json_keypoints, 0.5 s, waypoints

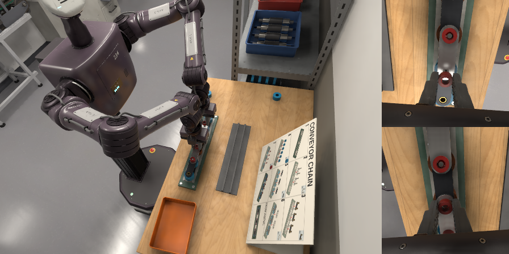R 450 -65 75, 0 0 -100, 100 0 0, 21. L 450 62 88, 0 0 -100, -100 0 0, 21. Base. Camera 692 -545 944, -28 53 -80, 94 31 -12
{"right": {"points": [450.2, -64.6, 195.1, 429.5, -64.6, 75.2, 470.2, -64.5, 75.0]}, "left": {"points": [449.6, 61.7, 207.6, 429.4, 61.6, 87.6, 470.1, 61.7, 87.6]}, "base": [0.0, 0.0, 0.000]}

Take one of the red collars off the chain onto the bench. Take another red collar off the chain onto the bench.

{"right": {"points": [450.9, -65.1, 209.0, 440.6, -64.9, 89.1, 460.6, -64.9, 89.0]}, "left": {"points": [449.6, 61.4, 209.8, 439.5, 61.5, 89.8, 459.9, 61.6, 89.8]}, "base": [0.1, 0.2, 0.000]}
